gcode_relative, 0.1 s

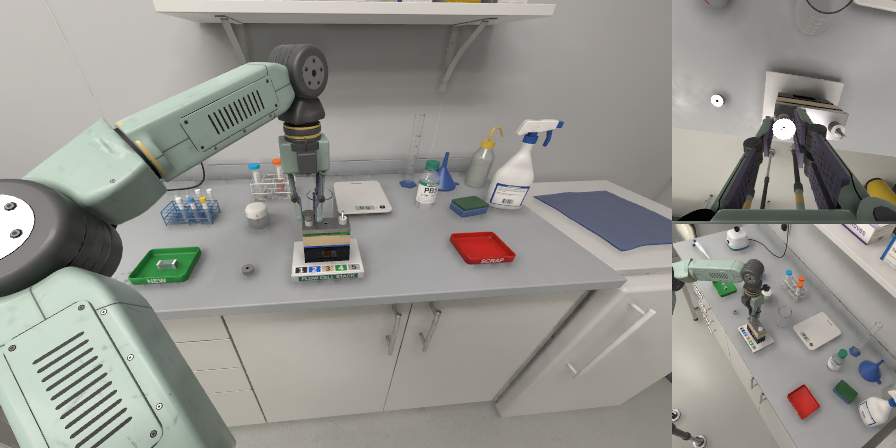R 667 -152 149, 0 0 -100, -17 -99 0, 24. Base. Camera 237 -34 420, 76 -32 -57, -39 -92 0

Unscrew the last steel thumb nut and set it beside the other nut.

G91 G1 X0.2 Y0.0 Z0.3 A-0.2 B0.1 C11.3 S18.5
